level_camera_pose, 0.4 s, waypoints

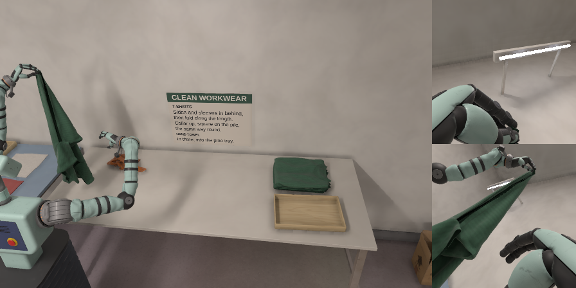R -674 977 1555, -67 62 41, -53 -79 32, 55, tips 13 6 104, 17 73 106, 4 73 106. L -932 567 1599, 78 26 56, -22 96 -15, 0, tips 12 -31 105, 18 -44 106, 3 -41 107. Base. Camera 1449, -3 55 83, 100 6 0
R332744639433562541447421532055t500500500i500500500m500500500 L267642650578526556478596485000t500500500i500500500m500500500 B500500500

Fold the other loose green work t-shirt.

R330746640432563537448423537055i500501500m500501500 Lt506459473i497528483m502517488
